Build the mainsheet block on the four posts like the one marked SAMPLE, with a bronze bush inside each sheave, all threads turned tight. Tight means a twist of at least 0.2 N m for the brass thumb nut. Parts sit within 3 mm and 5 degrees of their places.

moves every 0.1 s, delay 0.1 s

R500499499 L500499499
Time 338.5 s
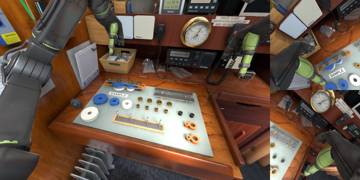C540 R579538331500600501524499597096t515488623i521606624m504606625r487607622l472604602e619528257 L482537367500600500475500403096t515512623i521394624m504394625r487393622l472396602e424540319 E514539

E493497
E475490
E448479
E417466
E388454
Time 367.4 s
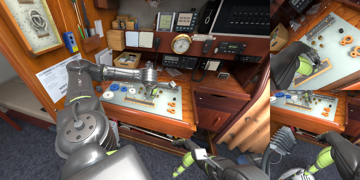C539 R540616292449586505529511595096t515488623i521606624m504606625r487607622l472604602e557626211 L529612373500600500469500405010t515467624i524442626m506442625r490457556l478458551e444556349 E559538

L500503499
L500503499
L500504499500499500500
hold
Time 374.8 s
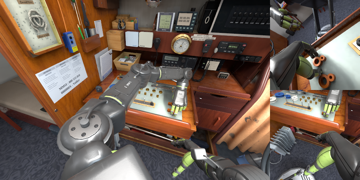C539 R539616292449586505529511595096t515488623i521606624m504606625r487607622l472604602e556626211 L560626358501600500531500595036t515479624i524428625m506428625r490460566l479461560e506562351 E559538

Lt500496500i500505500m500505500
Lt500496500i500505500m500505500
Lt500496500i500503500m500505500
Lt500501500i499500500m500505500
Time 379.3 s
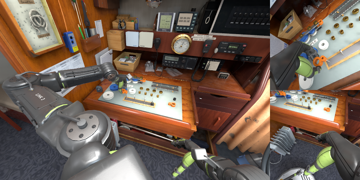C539 R540616292449586505529511595096t515488623i521606624m504606625r487607622l472604602e557626211 L481611389501600501469501405024t515473624i524434626m506436625r490457556l478458551e411556320 E559538

hold
hold
hold
L501499500500498500500
L500500500500495500500
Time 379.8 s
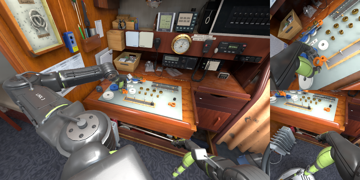C539 R540616292449586505529511595096t515488623i521606624m504606625r487607622l472604602e557626211 L481611389501600501470501405024t515473624i524434626m507436625r490457556l478458551e411556320 E559538

L500501499500495500500
L500502499
L501503499
L501503499
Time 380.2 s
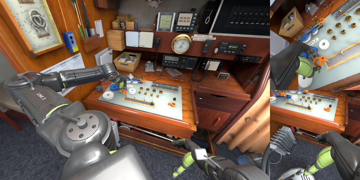C539 R540616292449586505529511595096t515488623i521606624m504606625r487607622l472604602e557626211 L481613389501600501474501403024t515473624i524434626m507436625r490457556l478458551e412556321 E559538

L501503499
L501503499
L501502500
hold
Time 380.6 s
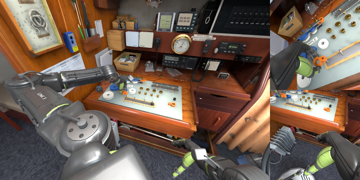C539 R540616292449586505529511595096t515488623i521606624m504606625r487607622l472604602e557626211 L481614389501600501474501403024t515473624i524434626m507436625r490457556l478458551e412556321 E559538

hold
hold
L501505499
L501512499
L501517499
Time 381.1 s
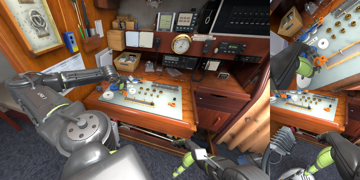C539 R540616292449586506529511595096t515488623i521606624m504606625r487607622l472604602e557626211 L481617389501600501474501403024t515474624i524434626m507436625r490457556l478458551e412556321 E559538

L501518499
L501516499
L501513499
L501507499
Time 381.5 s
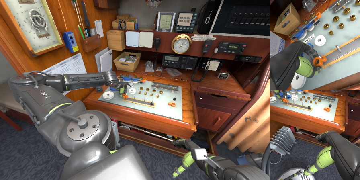C539 R540616292449586505529511595096t515488623i521606624m504606625r487607622l472604602e557626211 L481624389501600500474501403024t515474624i524434626m507436625r490457556l478458551e413556322 E559538

hold
hold
L500499500500501500500t503486497i498511497
L501499501500503500500
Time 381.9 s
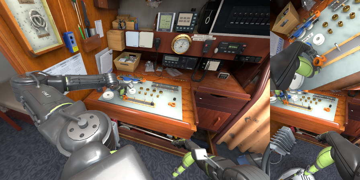C539 R540616292449586506529511595096t515488623i521606624m504606625r487607622l472604602e557626211 L481625389501600501474501404024t515474624i524434626m507436625r490457556l478458551e413556323 E559538

hold
hold
hold
Lt501493498i499505498m500502499
Lt500499500i500500501m500500501
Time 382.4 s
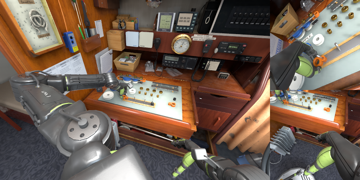C539 R540616292449586505529511595096t515488623i521606624m504606625r487607622l472604602e557626211 L481625389501600501471501404024t516474625i524434626m507436625r490457556l478458551e413556323 E559538

Lt500502500i500498500m500498500
Lt500504500i500496500m500496500
Lt500507500i500492499m500491500r500501502l500501501
Lm500492500r500503503l501503503
